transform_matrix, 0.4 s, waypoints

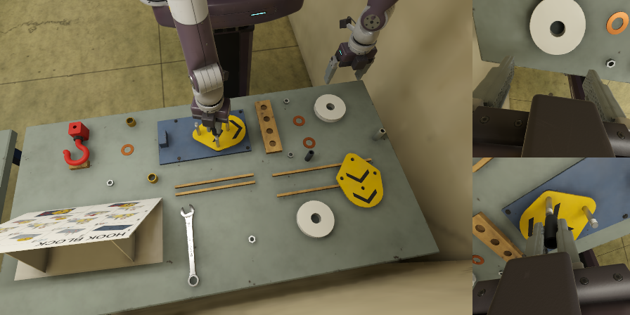R 394 -95 147, -1 0 -100, -31 -95 0, 18. L 274 339 149, 0 0 -100, 0 -100 0, 94. Base. Camera 788 -87 816, -39 6 -92, 15 99 0
right matrix: 0.950 -0.312 -0.008 0.394 -0.312 -0.950 -0.002 -0.095 -0.007 0.004 -1.000 0.147; gripper: 0.018
left matrix: 1.000 -0.002 0.004 0.274 -0.002 -1.000 0.001 0.339 0.004 -0.001 -1.000 0.149; gripper: 0.094
base: 0.000 0.000 0.000

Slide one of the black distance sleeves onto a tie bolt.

right matrix: 0.950 -0.312 -0.008 0.397 -0.312 -0.950 -0.002 -0.092 -0.007 0.004 -1.000 0.132; gripper: 0.000
left matrix: 1.000 -0.002 0.004 0.274 -0.002 -1.000 0.003 0.339 0.004 -0.003 -1.000 0.149
